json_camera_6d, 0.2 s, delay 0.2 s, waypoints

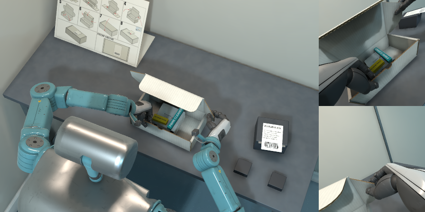R 192 33 1723, -29 -49 82, 92 -37 11, 0, tips 14 41 124, 21 53 125, 4 56 126. L -50 66 1825, 13 68 72, -58 65 -50, 0, tips 16 -39 124, 22 -52 126, 4 -51 124. Base. Camera 2454, -1 -52 -85
{"right": {"position": [0.192, 0.033, 1.723], "rotation": [-0.248, -0.791, -0.560, 0.924, -0.366, 0.108], "gripper": 0.000, "thumb": [0.014, 0.041, 0.124], "index": [0.021, 0.053, 0.125], "middle": [0.004, 0.056, 0.126]}, "left": {"position": [-0.050, 0.066, 1.825], "rotation": [0.806, 0.351, -0.476, -0.577, 0.646, -0.501], "gripper": 0.000, "thumb": [0.016, -0.039, 0.124], "index": [0.022, -0.052, 0.126], "middle": [0.004, -0.051, 0.124]}, "base": [0.000, 0.000, 0.000]}

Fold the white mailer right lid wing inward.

{"right": {"position": [0.156, 0.039, 1.720], "rotation": [-0.182, -0.808, -0.560, 0.968, -0.249, 0.044], "gripper": 0.005, "thumb": [0.014, 0.038, 0.124], "index": [0.021, 0.057, 0.125], "middle": [0.004, 0.059, 0.125]}, "left": {"position": [-0.052, 0.071, 1.832], "rotation": [0.811, 0.349, -0.469, -0.571, 0.642, -0.511], "gripper": 0.000, "thumb": [0.017, -0.064, 0.113], "index": [0.019, -0.034, 0.117], "middle": [0.005, -0.046, 0.121]}, "base": [0.000, 0.000, 0.000]}
